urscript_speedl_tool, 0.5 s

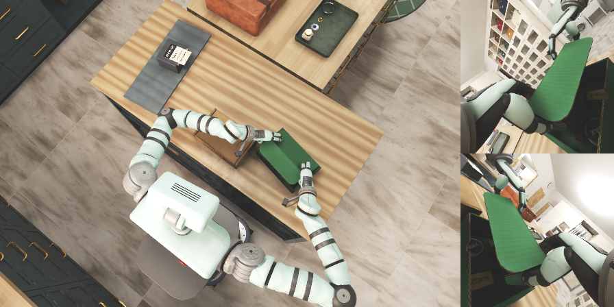R 235 1287 290, 7 90 42, 13 -43 89, 42, tips 12 12 104, 18 67 105, 3 67 104. L 118 1287 419, 42 91 4, -91 42 -4, 47, tips 12 -11 104, 17 -72 105, 3 -68 105. Base. Camera 1444, -4 96 28, 100 4 0

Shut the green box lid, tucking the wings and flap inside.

speedl(in_tool([0.000, 0.000, -0.003, 0.00, 0.00, 0.00]), a=5) # right
rq_move(131) # right
set_thumb([-0.002, -0.008, 0.001]) # right
set_index([0.000, 0.003, 0.001]) # right
set_middle([0.000, 0.000, 0.003]) # right
speedl(in_tool([0.000, 0.000, 0.000, 0.00, 0.00, 0.00]), a=5) # left
rq_move(110) # left
set_thumb([-0.001, 0.003, 0.000]) # left
set_index([0.000, 0.000, 0.000]) # left
set_middle([0.000, 0.000, 0.000]) # left
set_base([0.000, 0.000, 0.000])
